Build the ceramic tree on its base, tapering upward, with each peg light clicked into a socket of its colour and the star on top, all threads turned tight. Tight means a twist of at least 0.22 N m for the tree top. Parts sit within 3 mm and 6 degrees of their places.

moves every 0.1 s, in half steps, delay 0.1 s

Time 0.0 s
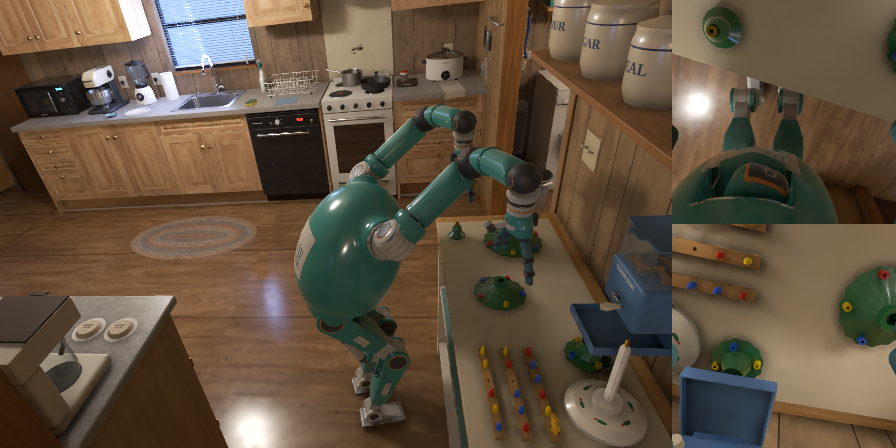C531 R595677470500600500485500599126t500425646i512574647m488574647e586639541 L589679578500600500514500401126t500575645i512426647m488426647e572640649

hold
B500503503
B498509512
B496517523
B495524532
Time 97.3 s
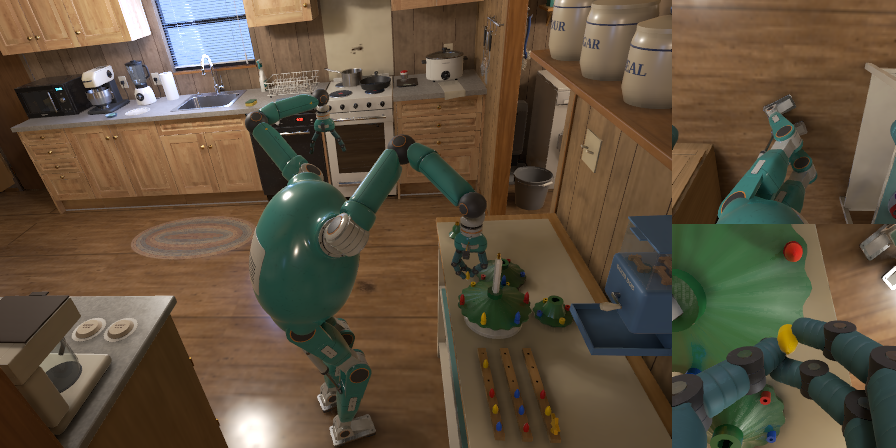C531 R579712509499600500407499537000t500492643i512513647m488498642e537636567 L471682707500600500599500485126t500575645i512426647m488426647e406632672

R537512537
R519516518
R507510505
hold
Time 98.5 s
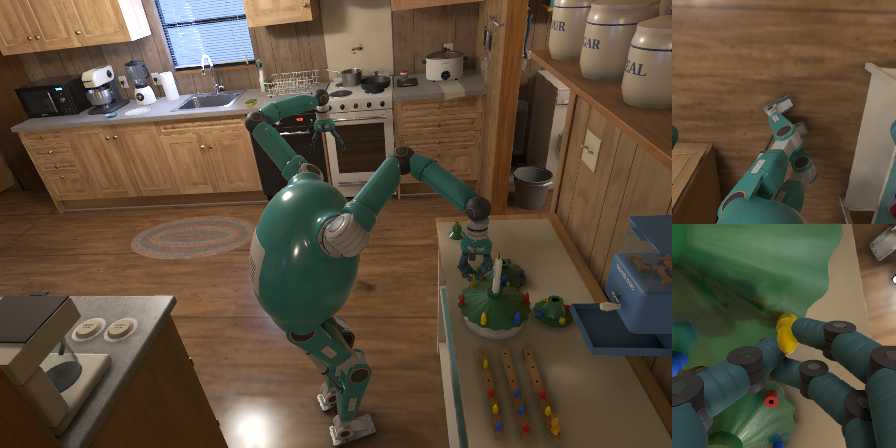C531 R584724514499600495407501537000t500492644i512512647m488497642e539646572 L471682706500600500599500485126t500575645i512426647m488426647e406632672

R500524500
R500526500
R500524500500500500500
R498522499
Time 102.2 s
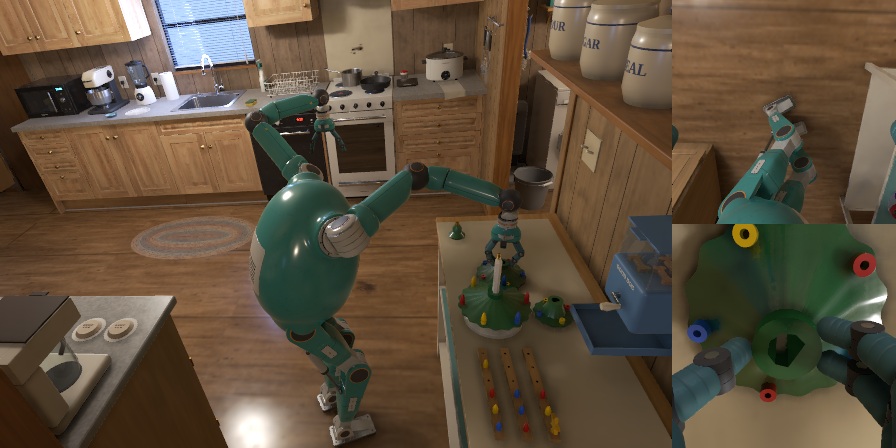C531 R615733540499600500407499537036t500473646i512526647m488526647e548659568 L471682706500600500599500485126t500575645i512426647m488426647e405632672

Rt500504499i500496499m500497499
Rt500513496i500490497m500490497
Rt500522491i500484494m500484494
Rt500524490i500482494m500482494
Rt500524490i500481494m500482494
R499496502
R499488502
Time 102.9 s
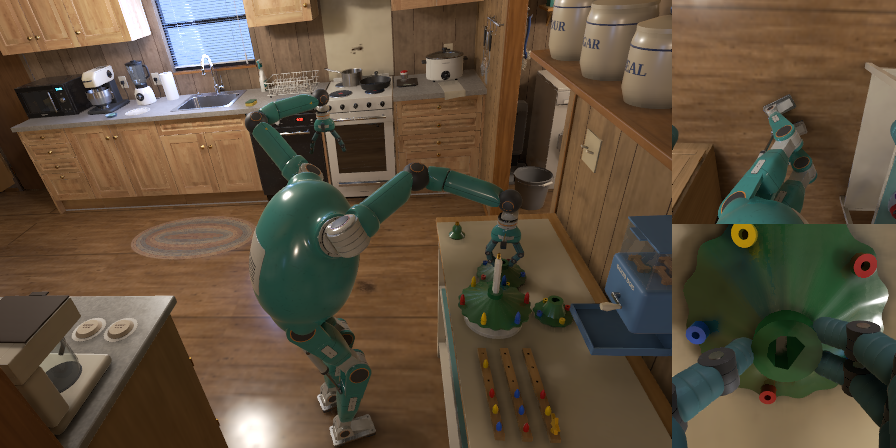C531 R615733540498600500407498537033t500475645i512525646m488525646e548659568 L471682706500600500599500485126t500575645i512426647m488426647e406632672

R500472500501498498500
R501450498501496498500
R495426490500488500500
R492406482500478500500
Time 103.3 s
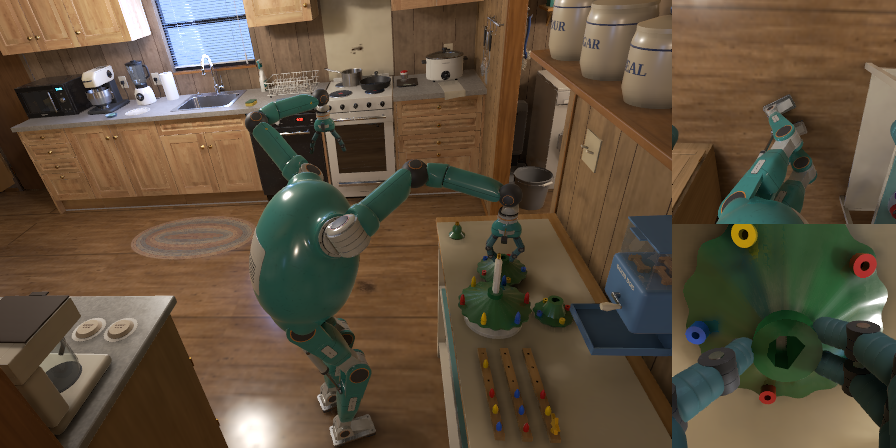C531 R614723539499600500405499533033t500475645i512525646m488525646e547654567 L472682706500600500599500485126t500575645i512426647m488426647e405632672

R488400474500474500500
R487398472500472500500
R487398472500472500500
R487398472500472500500
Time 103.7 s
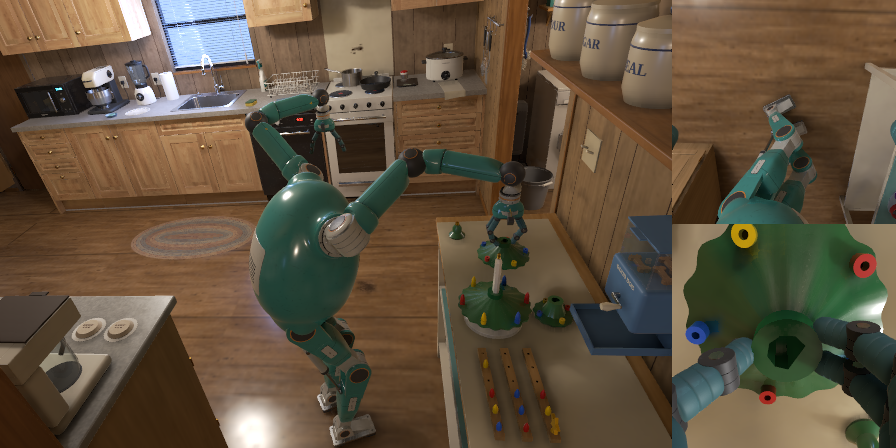C531 R612702533499600500401499512033t500475645i512525646m488525646e545642564 L471682706500600500599500485126t500575645i512426647m488426647e405632672

R486398469500472500500
R485398467500472500500e489442466
R480402461500470500500e489440462
R478410451500468500500e489446460
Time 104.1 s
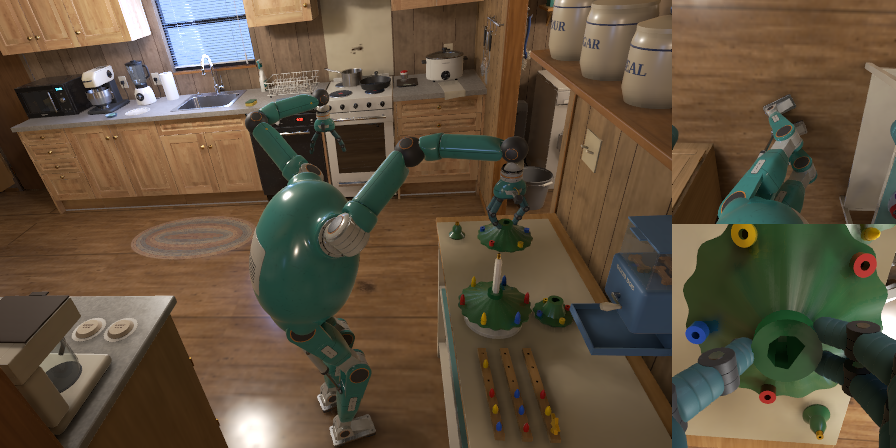C531 R609680526499600500400499491033t500475645i512525646m488525646e542630557 L472682706500600500599500485126t500575645i512426647m488426647e406632672

R471422436500468500500e487450459
R465446423499468502500e490456458
R459466414500470500500
R457482409500472500500
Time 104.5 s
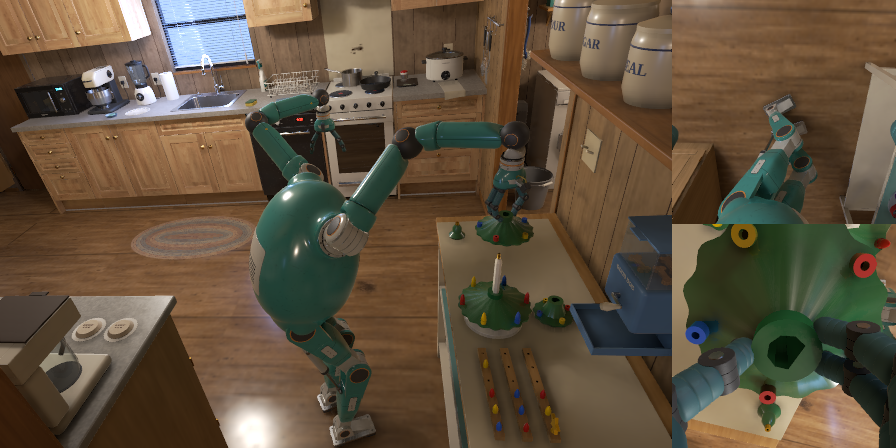C531 R601667507499600501406499465033t500475645i512525646m488525646e540620549 L472682706500600500599500485126t500575645i512426647m488426647e405632672

R458496412500474500500
R465500423498476499500e500484472
R475506448497484501500e507498488
R487510472499492502500e510508497
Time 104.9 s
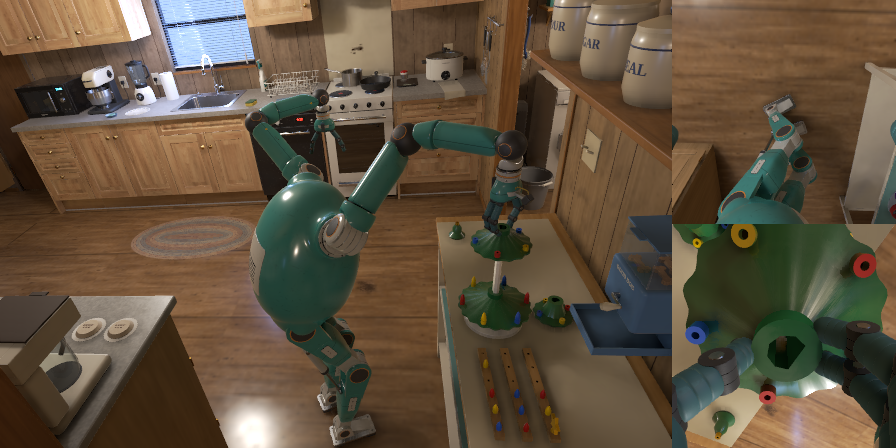C531 R594668494499600500412499452033t500475645i512525646m488525646e540616543 L471682706500600500599500485126t500575645i512426647m488426647e406632672

R495506492500496500500
hold
hold
hold
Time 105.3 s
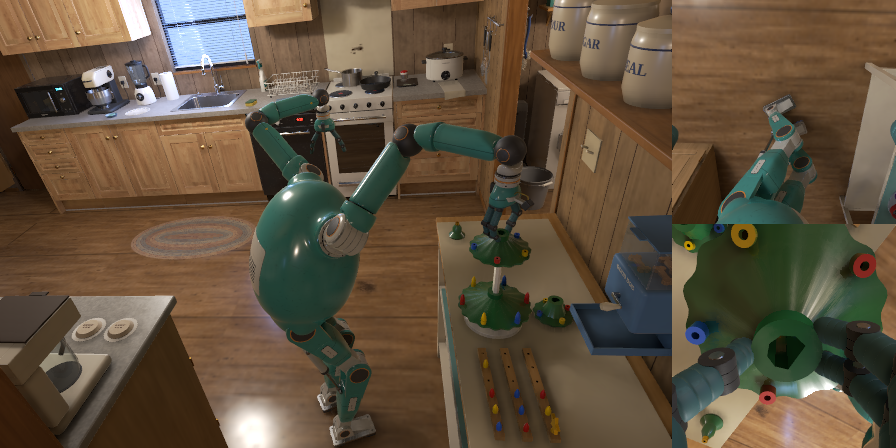C531 R593669492499600500413499451033t500475645i512525646m488525646e540617543 L471682706500600500599500485126t500575645i512426647m488426647e406632672

R500508500
R501518498
R501526498
R500528500
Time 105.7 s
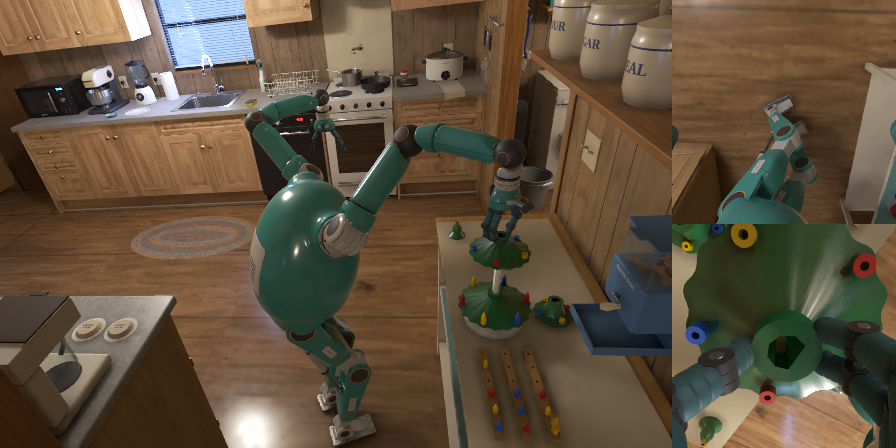C531 R594673492499600500413499451033t500475645i512525646m488525646e541618544 L472682706500600500599500485126t500575645i512426647m488426647e406632672

R500532500
R500538500
R500554500
R499570502
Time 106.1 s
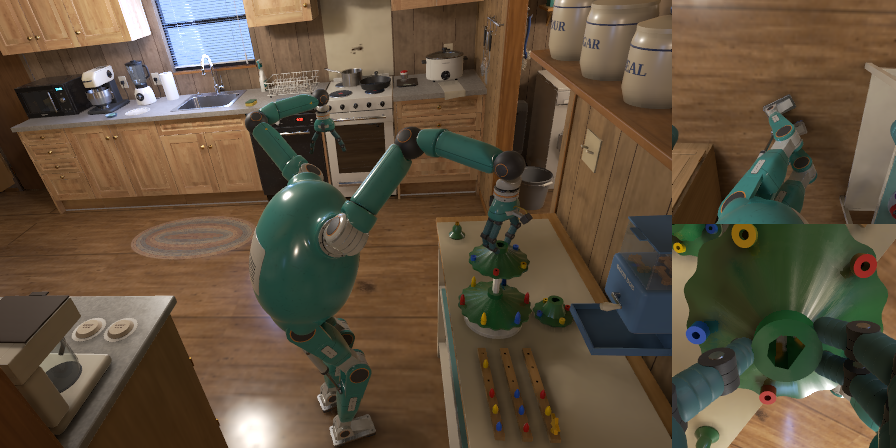C531 R594684492499600500413499451033t500475645i512525646m488525646e543621546 L471682706500600500599500485126t500575645i512426647m488426647e406632672

R499580502
R500580500
R498572499500498500500
R500558500
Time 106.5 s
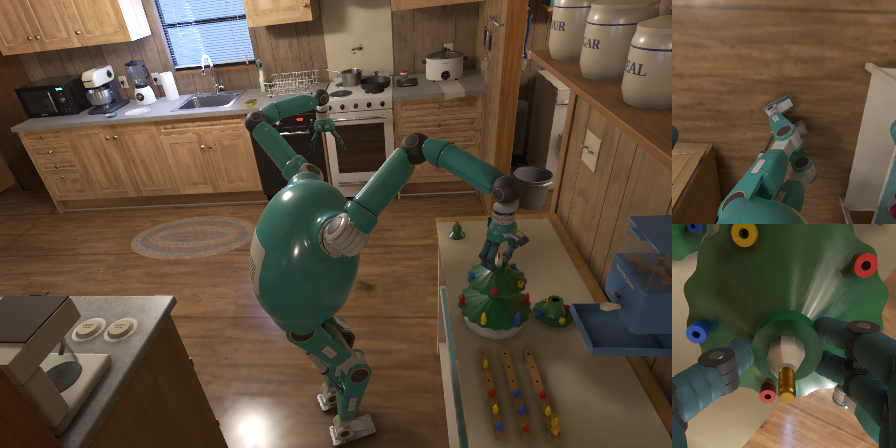C531 R593699492499600500413499450033t500475645i512525646m488525646e547627548 L472682706500600500599500485126t500575645i512426647m488426647e406632672

R500538500
R498520499
R497508501
hold
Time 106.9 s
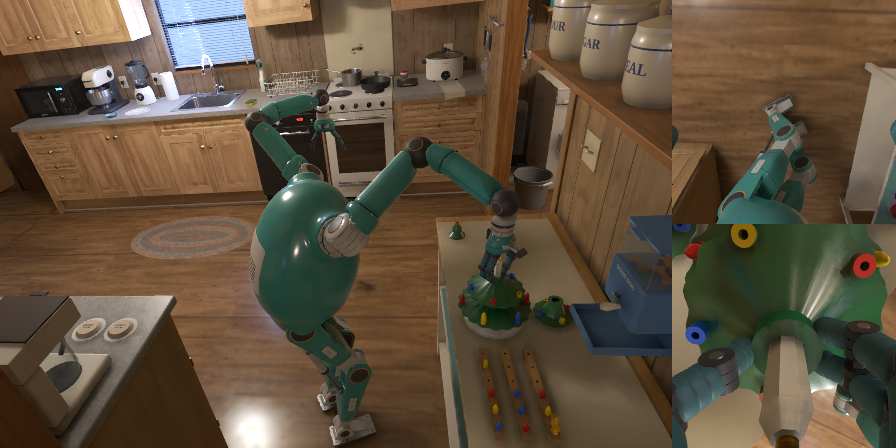C531 R593705492499600500413499450033t500475645i512525646m488525646e549629548 L471682706500600500599500485126t500575645i512426647m488426647e406632672

R500500500
hold
R500502500t500518494i500486496m500486496
R500500500t500506498i500495499m500495499
Rt500499500i500501500m500501500
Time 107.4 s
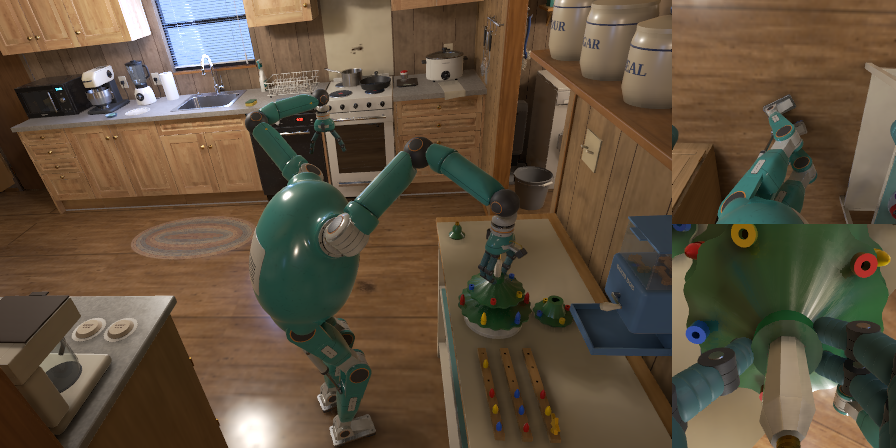C531 R593705492499600500413499450035t500473645i512525647m488526646e549630548 L471682706500600500599500485126t500575645i512426647m488426647e406632672

R500498500t500498500i500502500m500502500
R500494500t500498500i500503500m500503500
R500486500t500497500i500504500m500504500
R500472500
R499448502t500498500
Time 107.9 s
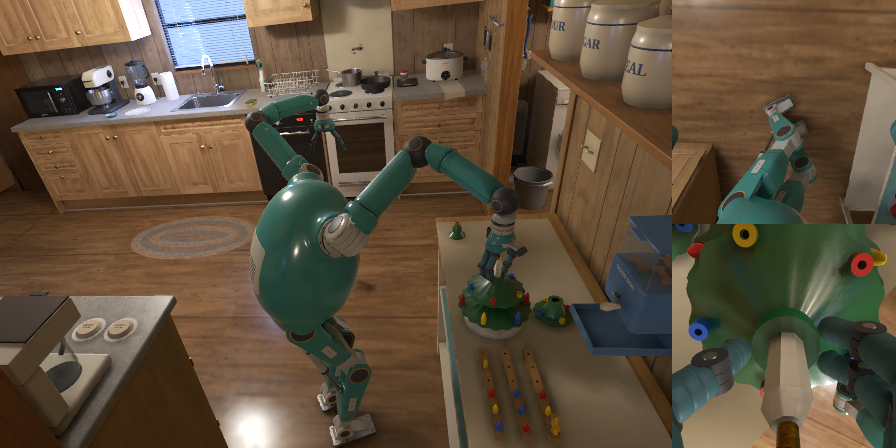C531 R593702492499600500413499450042t500470645i512529647m488529646e548628548 L471682706500600500599500485126t500575645i512426647m488426647e406632672

R501426498e478466490
R498416482500496500500t500499500
R496428460500494500500
R493478433500494500500t500499500
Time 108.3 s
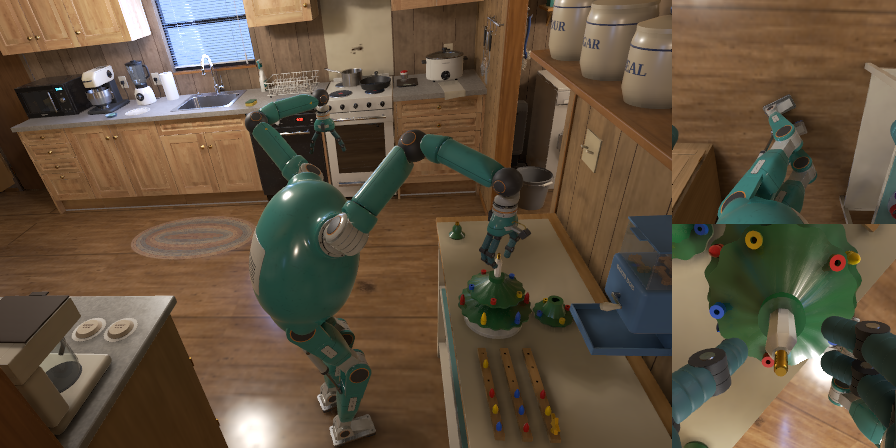C531 R593686488499600500415499448044t500469645i512530647m488530646e545621544 L471682707500600500599500485126t500575645i512426647m488426647e406632672

R492526414500494500500
R489554409500496500500
R490560411500496500500
R490562413500496500500
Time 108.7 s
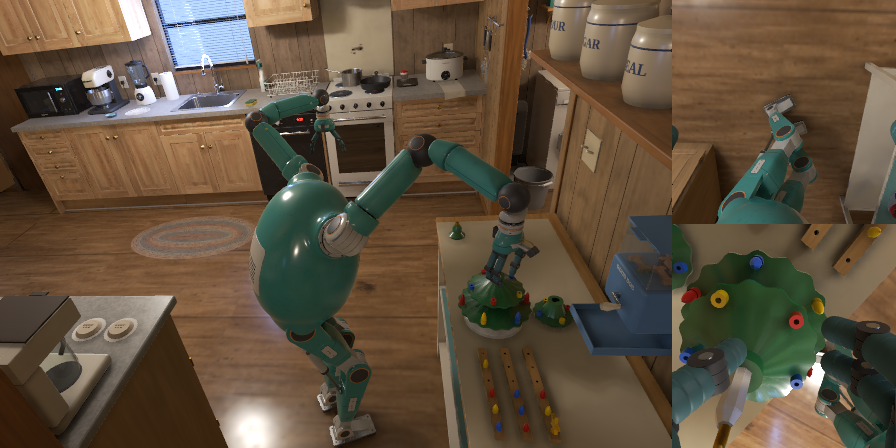C531 R591695469499600501417499445045t500468645i512530647m488530646e551623530 L472682706500600500599500485126t500575645i512426647m488426647e406632672

R489560415498496499500
R489562415498494499500
R489562415
R490562413500496500500
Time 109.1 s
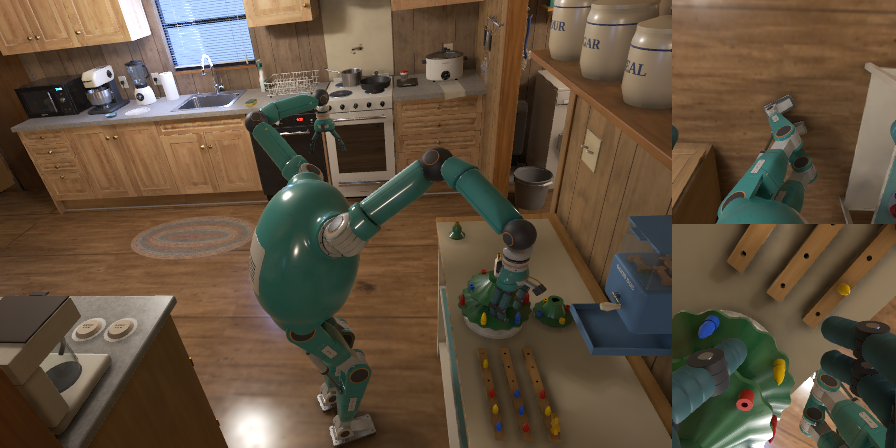C531 R589708451499600500419499442045t500468645i512530647m488530646e557628514 L471682706500600500599500485126t500575645i512426647m488426647e406632672

R490562413500496500500
R490562413499496497500
R491560416499496497500
R491560422500496500500
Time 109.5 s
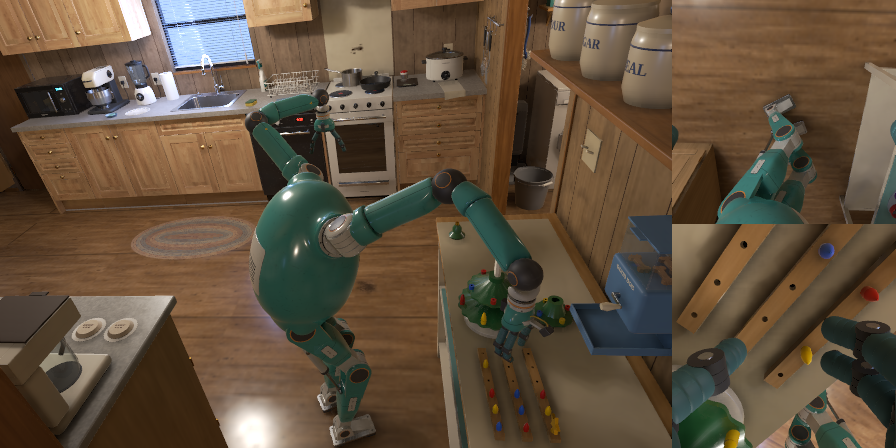C531 R587723430499600501421500439045t500468645i512530647m488530646e561637496 L471682706500600500599500485126t500575645i512426647m488426647e406632672

R492556435500496500500
R495544462
R499532485
R501516498
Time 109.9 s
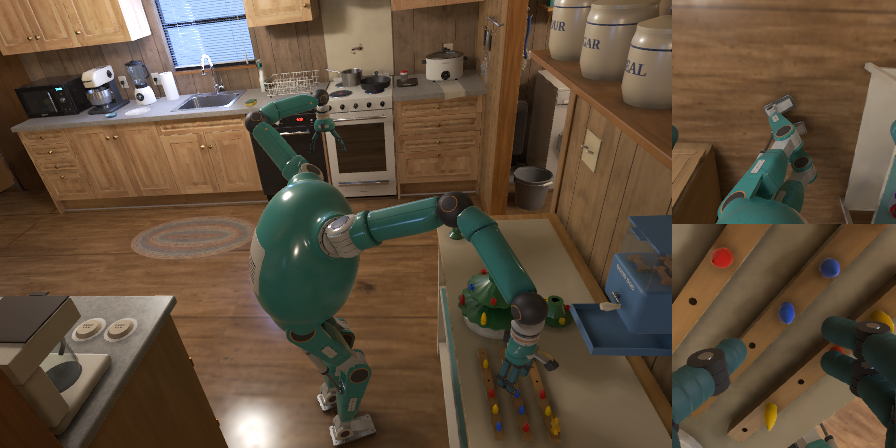C531 R586731423499600501422500438045t500468645i512530647m488530646e561645486 L471682706500600500599500485126t500575645i512426647m488426647e406632672

R500506500498500499500
hold
hold
R500514500t500504500i500496500m500496500
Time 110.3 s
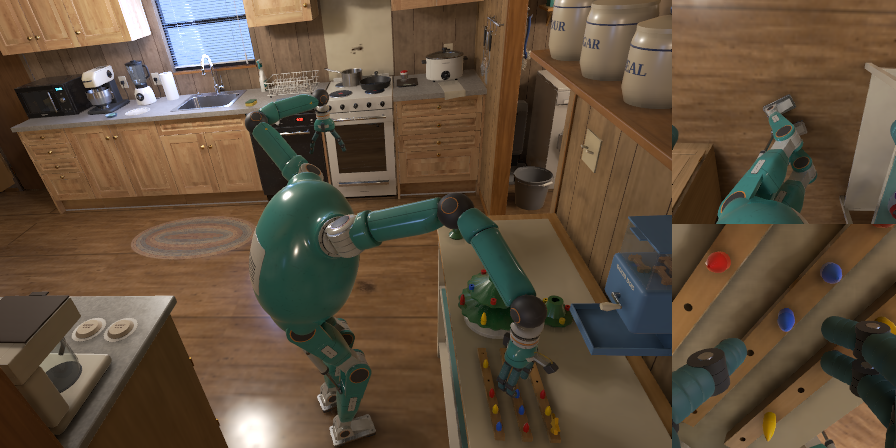C531 R586732422499600500422500438045t500468645i512530647m488530646e561645486 L471682706500600500599500485126t500575645i512426647m488426647e406632672

R500528500t500505500i500495500m500495500
R498532499i500495500
R500528500t500505500i500495500m500495500
R500518500t500505500i500495500m500495500
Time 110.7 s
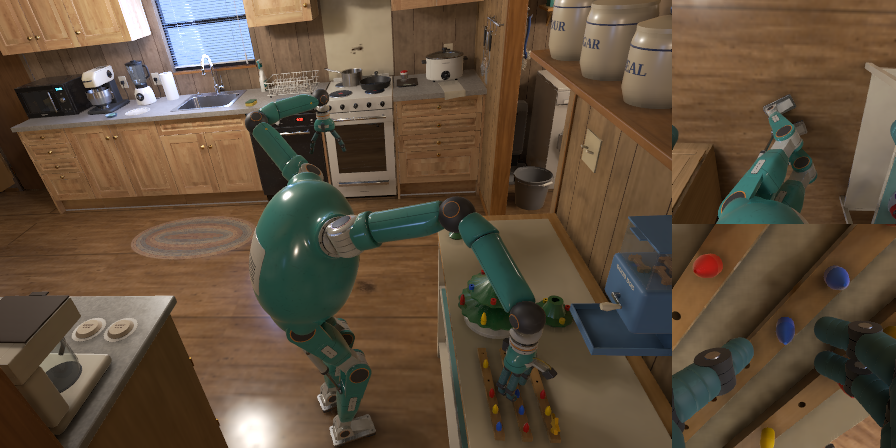C531 R586738422499600501422500438034t500474645i512525647m488525646e562648485 L471682706500600500599500485126t500575645i512426647m488426647e406632672

R500510500i500495500m500495500
Rt500504500i500495500m500495500
R500502500t500504500i500495500m500495500
Rt500504500i500495500m500495500
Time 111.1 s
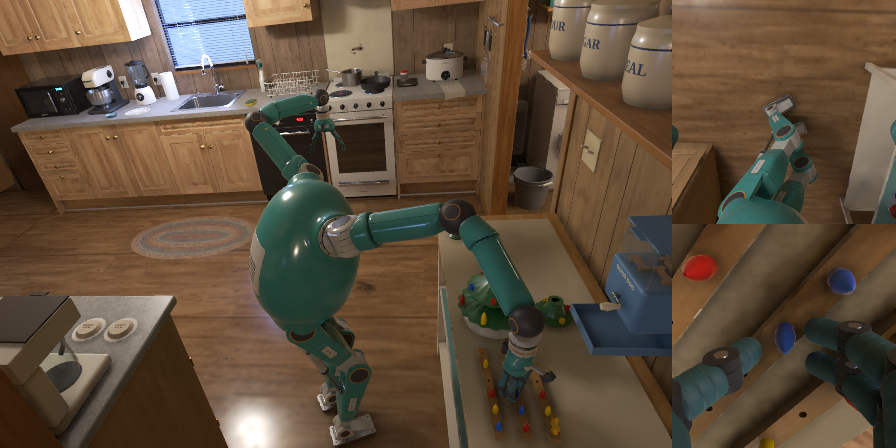C531 R586740422499600500422500438022t500480645i512518647m488518646e562649485 L471682706500600500599500485126t500575645i512426647m488426647e406632672

Rt500504500i500495500m500495500
Rt500504500i500495500m500495500
Rt500504500i500495500m500495500
Rt500504500i500495500m500495500
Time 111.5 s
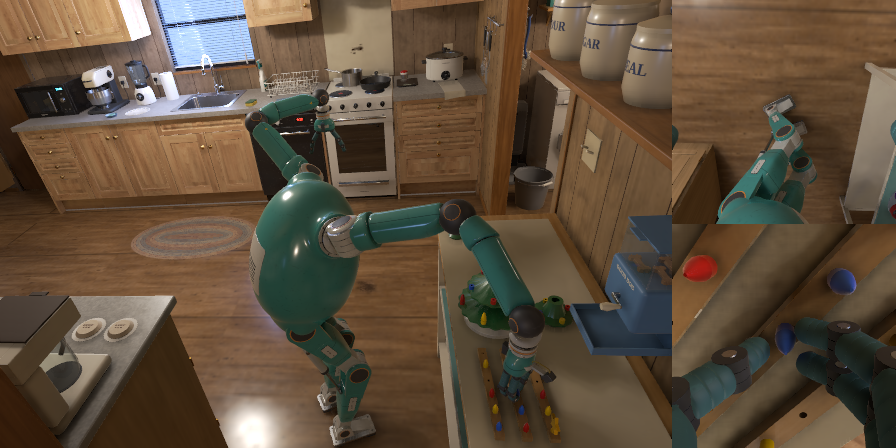C531 R586740422499600500422500438012t500484645i512513647m488513647e562649485 L471682706500600500599500485126t500575645i512426647m488426647e406632672

R501500503t500504500i500495500m500495500
Rt500504500i500497500m500495500
R503500503t500499500i500500499m500495500
Rt500499500i500500499m500495500
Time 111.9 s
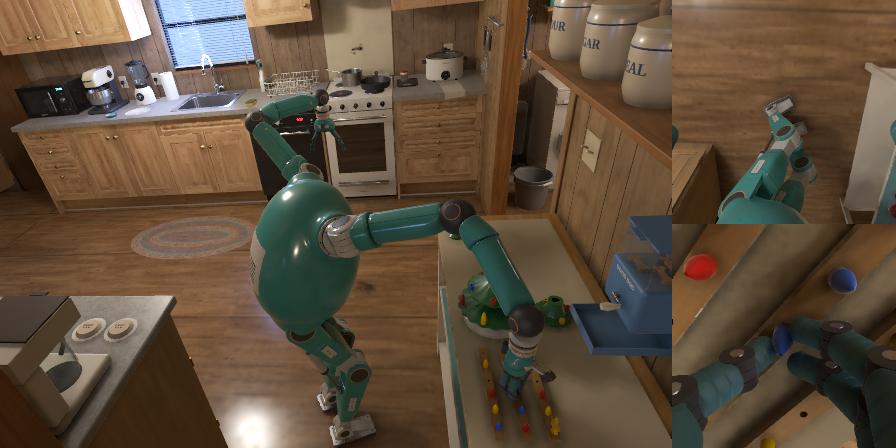C531 R586740423499600500422500438006t500487646i512512647m488508647e562649485 L471682706500600500599500485126t500575645i512426647m488426647e406632672

Rt500509496i500491496m500494497
Rt500519492i500484494m500489494
R502500501t500516493m500492495
R500490500t500511495m500496498
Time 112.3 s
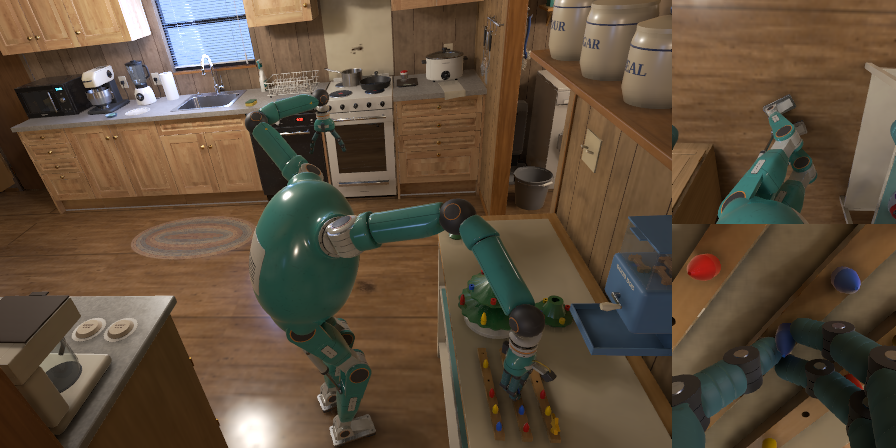C531 R586740423499600500422500438000t500492644i512513647m488500643e562649485 L471682706500600500599500485126t500575645i512426647m488426647e406632672

R497474501t500506497i500485494m500499500
R498452506500498500500
R497436518500496500500t500507497
R493436547500494500500m500499499
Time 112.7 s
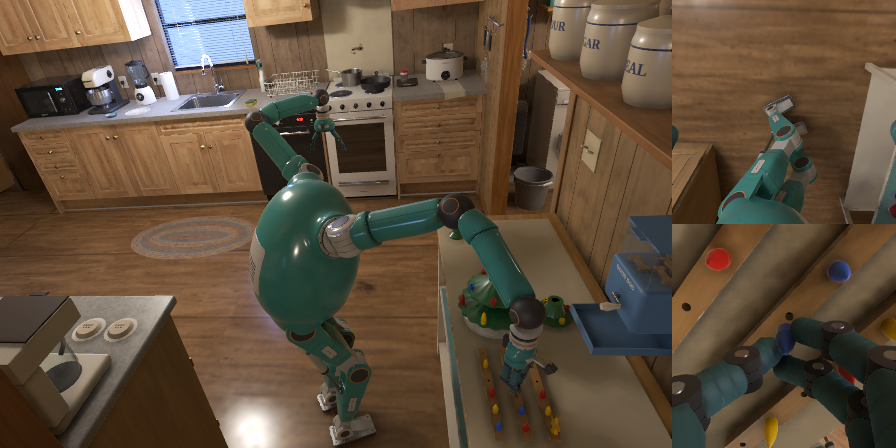C531 R586730425500600500422500437000t500490644i512512647m488500644e561643488 L471682706500600500599500485126t500575645i512426647m488426647e406632672

R489446575500494500500
R487454591500494500500
R487458593499494502500t500509496i500485494m500498499
R487460593501494503500t500508496i500486494m500499499
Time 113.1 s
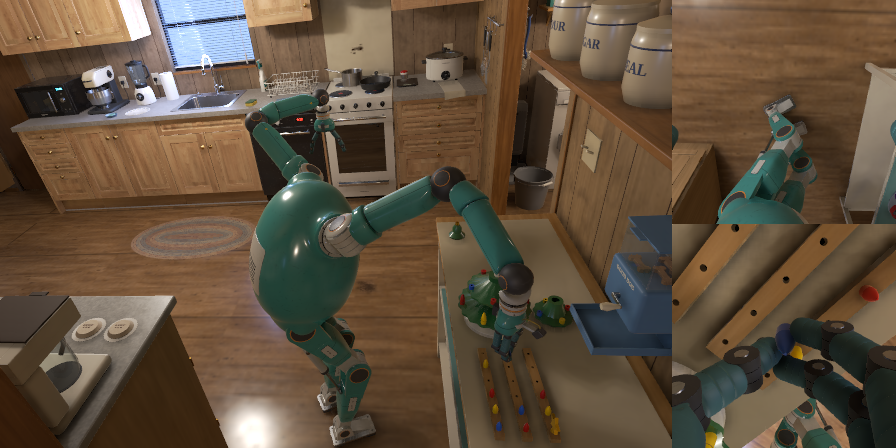C531 R583720443500600500426500433000t500490644i512512647m488500643e559631506 L471682706500600500599500485126t500575645i512426647m488426647e406632672

R489460594502494501500t500510495i500484493m500497498
R489460592502494501500t500509496i500485493m500498499
R487460593501494503500t500507497i500486494m500499500
R487460593499494502500
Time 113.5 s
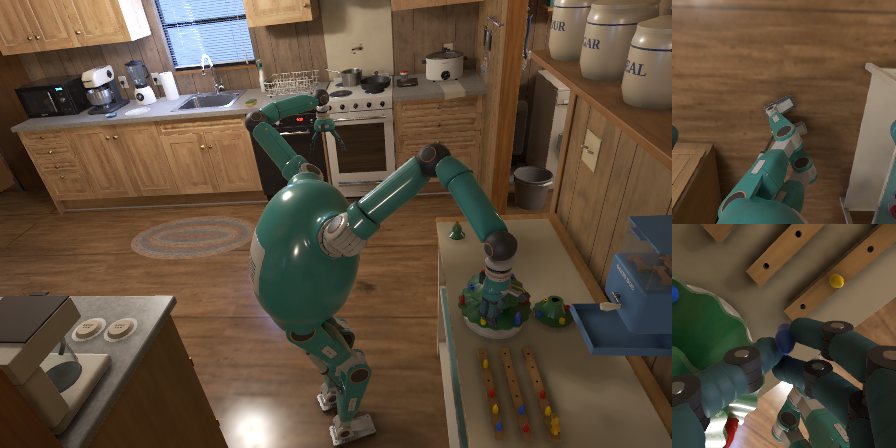C531 R580710465499600500429499430000t500490644i512512647m488500643e552622525 L471682706500600500599500485126t500575645i512426647m488426647e406632672

R487460593500494500500
R487460593502494501500m500499500e461494588
R487462591502494501500e466514596
R490466584t500509496i500485493m500498499e468522591
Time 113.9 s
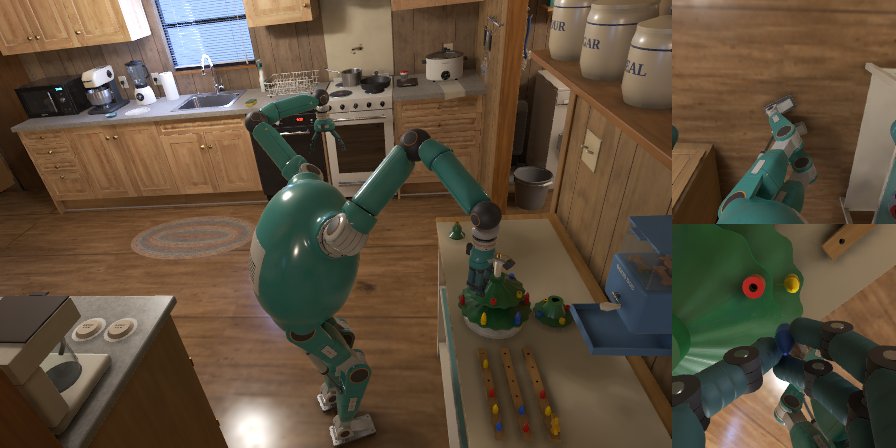C531 R577702483500600500432500427000t500490644i512512647m488500644e543621545 L471682706500600500599500485126t500575645i512426647m488426647e406632672

R492472574502496501500t500511495i500483492m500496498e466514568
R493490548t500510496m500497499e475506540
R495504526501498503500t500507497i500486494m500500499
R498506510
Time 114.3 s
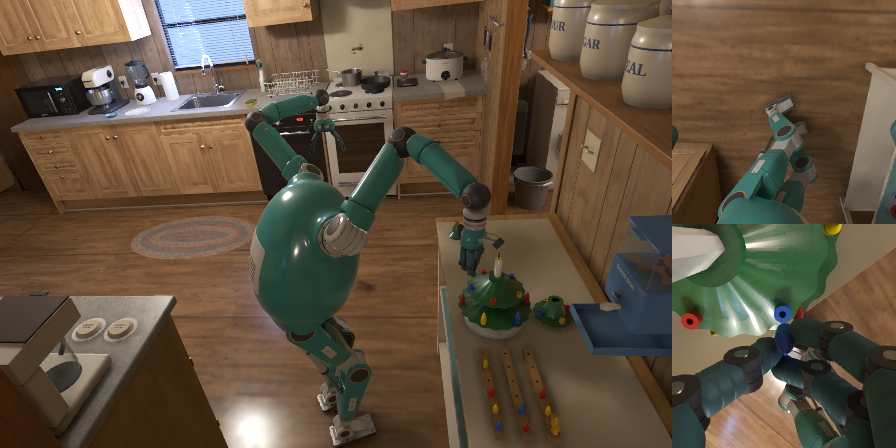C531 R575699494499600500433499426000t500490644i512511647m488499643e538623556 L471682706500600500599500485126t500575645i512426647m488426647e406632671

R501504503
hold
hold
R498512499501500498500
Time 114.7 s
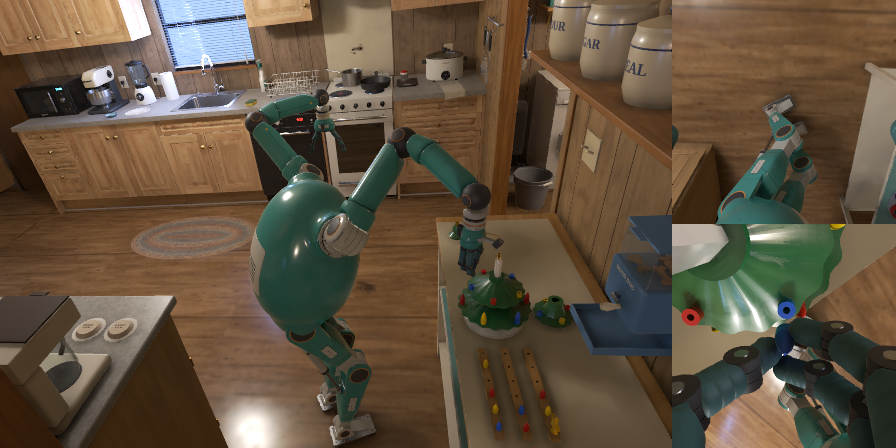C531 R575700495499600500433499425000t500490644i512511647m488500643e538623556 L471682706500600500599500485126t500575645i512426647m488426647e406632671

R499524497501500496500
R499532497
R499536497
R500532500
